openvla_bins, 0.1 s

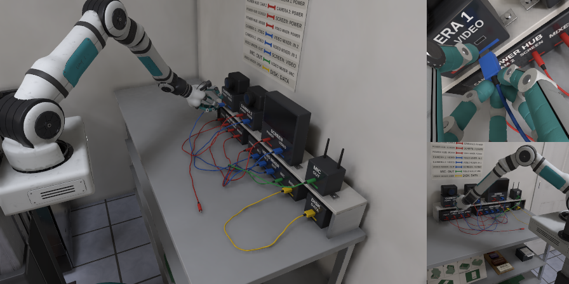R 7 -165 1390, 76 32 57, -53 81 26, 28, tips 0 -45 147, 12 -3 148, 6 9 148, -6 9 148, -12 -3 148. Base. Camera 755, 0 -85 -53

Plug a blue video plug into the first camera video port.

130 127 129 130 129 127 39 128 128 128 128 128 128 128 128 128 128 128 128 128 128 128 128 128 128
